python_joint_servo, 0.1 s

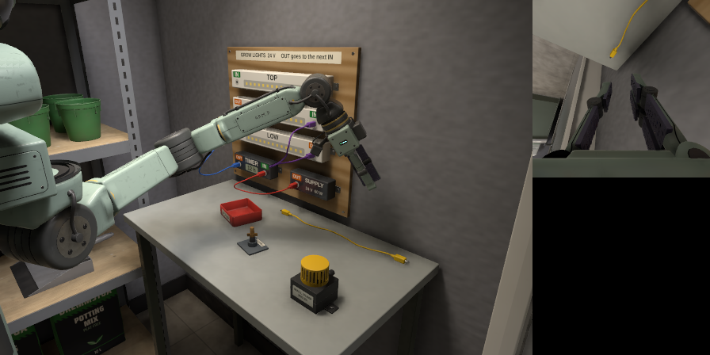R joints -24 94 67 81 -89 -82 2, 841 -257 1006, 30 -44 -85, 86 50 4, 28. Torso joints 610. Base. Camera 80 -639 1323, 68 64 -35, 68 -73 -2
arm.servo_j([-0.413, 1.644, 1.161, 1.420, -1.557, -1.426, 0.037])
arm.gripper.move(0.028)
torso.move(0.610)
base.move(0.000, 0.000, 0.000)

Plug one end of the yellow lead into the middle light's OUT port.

arm.servo_j([-0.332, 1.589, 1.204, 1.333, -1.570, -1.383, 0.297])
